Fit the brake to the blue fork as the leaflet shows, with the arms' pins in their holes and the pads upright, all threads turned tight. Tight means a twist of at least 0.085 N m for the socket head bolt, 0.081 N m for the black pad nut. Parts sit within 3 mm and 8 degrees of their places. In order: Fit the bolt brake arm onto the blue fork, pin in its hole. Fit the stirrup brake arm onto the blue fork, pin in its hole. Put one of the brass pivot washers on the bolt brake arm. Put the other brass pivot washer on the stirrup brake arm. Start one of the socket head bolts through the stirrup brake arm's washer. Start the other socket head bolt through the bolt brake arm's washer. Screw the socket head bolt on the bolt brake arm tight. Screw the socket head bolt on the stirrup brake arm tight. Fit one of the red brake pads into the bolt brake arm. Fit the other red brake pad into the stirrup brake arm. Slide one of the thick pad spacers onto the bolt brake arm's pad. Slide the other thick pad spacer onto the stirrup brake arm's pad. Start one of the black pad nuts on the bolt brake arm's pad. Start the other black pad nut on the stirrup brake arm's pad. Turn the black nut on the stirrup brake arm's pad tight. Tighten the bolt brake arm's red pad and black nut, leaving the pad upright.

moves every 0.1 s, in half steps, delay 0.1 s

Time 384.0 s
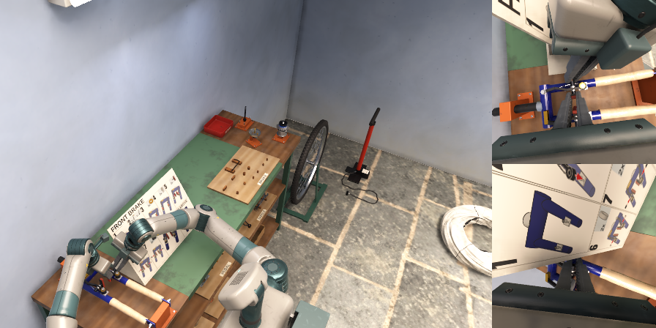C541 R392868504455589499582541460010e475847557 L387864493514595527589500455011e387819392

R502496499
L502498501500500500500
R509486498503500505500 L502484501
R521466498508500515500 L502458499
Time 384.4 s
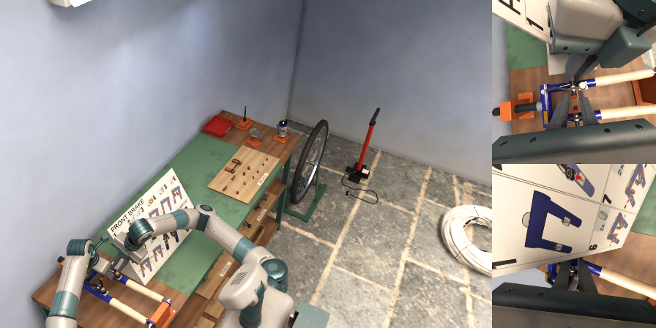C541 R392868503455589499582541460017e475847557 L387864492514595528589500455024e387819392

R543444496515500527500 L500426494
R566430491518500537500 L496402484502498501500
R575418493528492540500 L486390469510484503500
R570406504542476535500 L473392444522462504500
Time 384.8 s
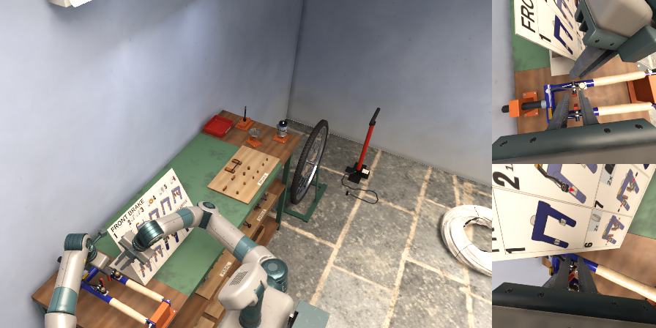C541 R398860503444582505576554463017e478845560 L387854492514595528590500455024e388814392

R546398527559458526500e545424539 L458402425534442506500
R517396547576442512500 L451416412542430506500
R492400562587432501500 L449426412544426507500e503498336
R480404573593426495500 L451432412544426507500e513498347
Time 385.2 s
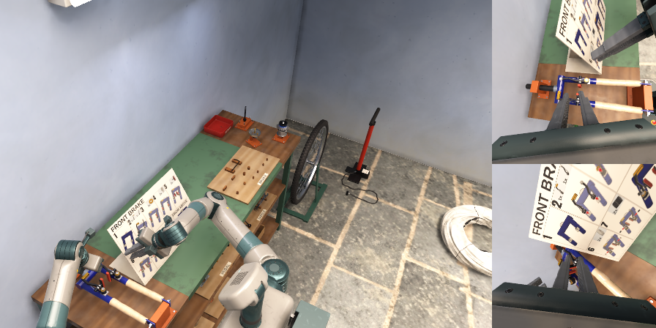C541 R406844506428568514568573498017e486834567 L380837481500589545598508483024e387809372

R475406576594426493500 L451434412544426507500e521498362
R475408576592426492500 L451436412542426506500e524502378
R474410572592428492500 L451436412542428506500e525504395
R475410570590428494500 L452436410542430506500e527502412
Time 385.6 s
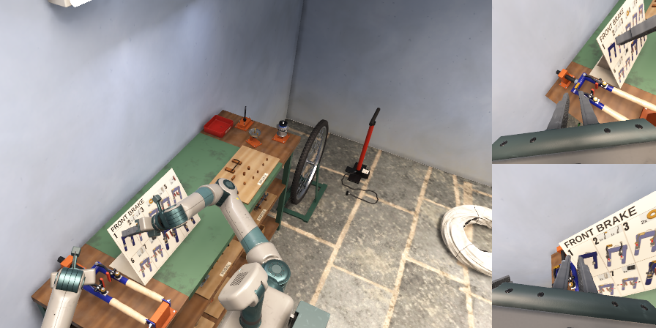C541 R402828519423562518557553563017e496821572 L371825466472575560595511530024e390808347

R477420562581436493500 L458442418538436505500e523500430
R482434551566448497500 L466454433530448505500
R490454534547464497500 L478468456520464504500
L489482476
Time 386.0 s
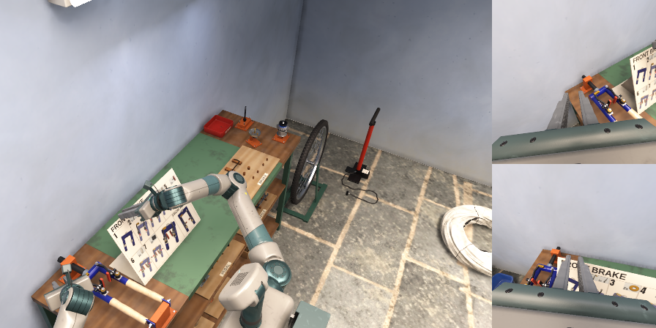C541 R398814530420557516526510596017e505813575 L364816452446559560576503565024e395808333

L497492491504492501500
R502496501502498501500
hold
hold
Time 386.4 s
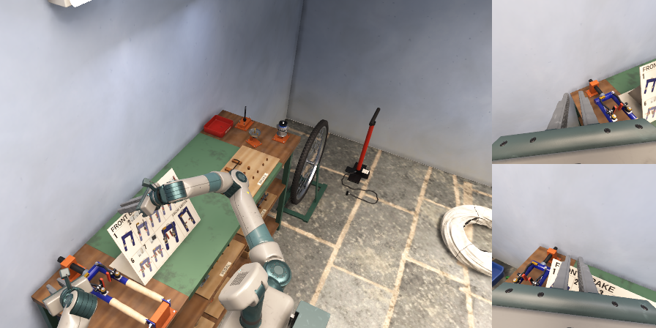C541 R397811532418556515518500598017e506812575 L362814449440556558570500572024e395808332

hold
hold
hold
hold
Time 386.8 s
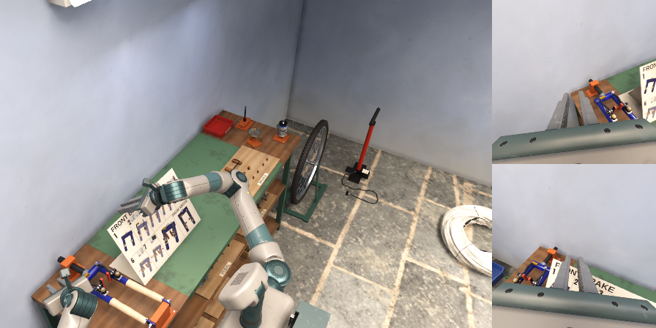C541 R397811532418556515518500598017e506812575 L362814449440556558570500572024e395808332

R502498501
hold
hold
hold
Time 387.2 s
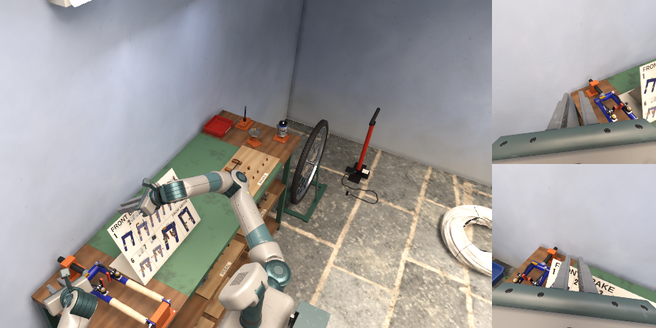C541 R397811533418556515518500598017e506812575 L362814449440556558570500572024e395808332

done
